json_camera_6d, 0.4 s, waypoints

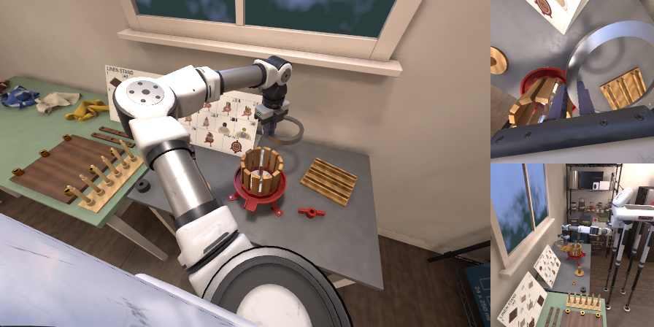R 88 -115 683, 0 64 77, 83 -43 36, 18. Base. Camera 692, 0 -64 -77
{"arm": {"position": [0.088, -0.115, 0.683], "rotation": [-0.560, -0.637, 0.530, 0.828, -0.429, 0.361], "gripper": 0.018}, "base": [0.000, 0.000, 0.000]}

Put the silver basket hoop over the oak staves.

{"arm": {"position": [0.030, -0.103, 0.572], "rotation": [-0.391, -0.707, 0.589, 0.920, -0.302, 0.248], "gripper": 0.000}, "base": [0.000, 0.000, 0.000]}
